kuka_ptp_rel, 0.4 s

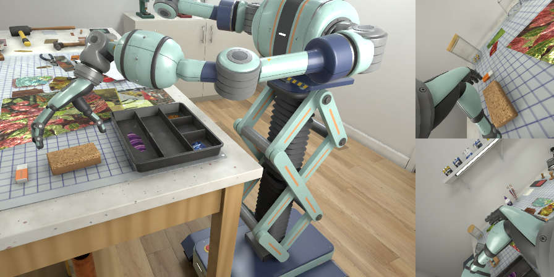R joints 92 43 -46 129 -126 92 -42, 511 -100 425, 54 77 -34, 80 -59 -9, 96, tips 15 -12 123, 21 106 124, 4 106 125, -13 107 122. L joints 82 0 -72 46 33 -84 45, 743 55 68, -4 29 -96, -99 -13 0, 96, tips 15 23 117, 21 -116 117, 4 -117 119, -13 -118 115. Torso joints 390. Camera 754 740 437, -41 -76 -50, -89 45 6

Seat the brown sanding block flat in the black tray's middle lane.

R: PTP_REL {A1 -0.29, A2 0.40, A3 0.17, A4 0.20, A5 0.06, A6 -0.26, A7 -0.05}
L: PTP_REL {A1 0.42, A2 -1.10, A3 -1.88, A4 -2.62, A5 2.00, A6 1.92, A7 0.44}
SET_torso({t1 0.9})
